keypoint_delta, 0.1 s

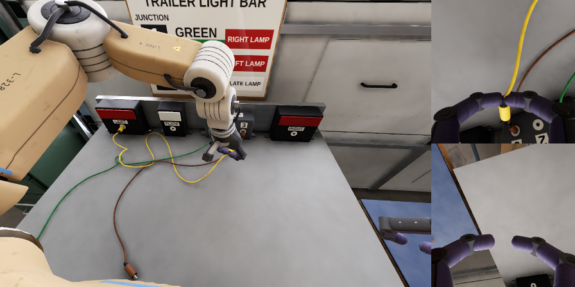R 297 299 76, 6 99 16, -94 0 35, 20, tips 0 -18 130, 0 18 130. L 42 413 355, 17 96 24, -84 1 54, 0, tips 0 9 129, 0 -8 129. Base. Head 21 45. Camera 479, 0 71 70, 100 0 0

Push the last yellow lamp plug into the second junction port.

R500500500505500498496500501t500500500i500500500 L512506531479501502475502516t500485489i500524482 B500500500
